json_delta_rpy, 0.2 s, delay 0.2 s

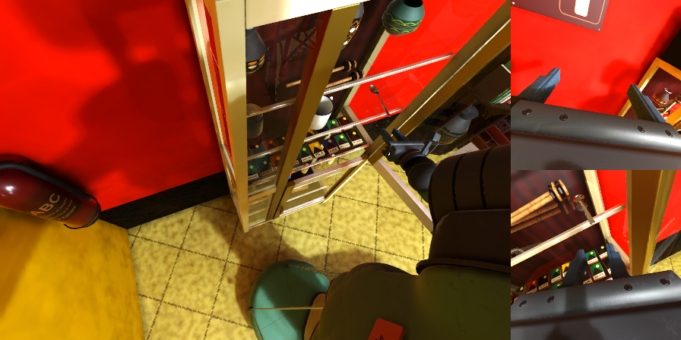R 66 -646 1074, 46 -81 -35, -88 -47 -8, 34. L 807 96 1587, 45 -89 -7, -89 -46 5, 110. Camera 313 -54 1743, 15 -38 -91, -91 -41 2

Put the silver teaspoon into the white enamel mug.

{"right": {"position": {"x": 10.4, "y": -14.1, "z": 17.6}, "rotation": {"roll": -4.2, "pitch": -0.6, "yaw": 0.4}}, "left": {"position": {"x": 0.4, "y": -0.3, "z": -0.2}}}
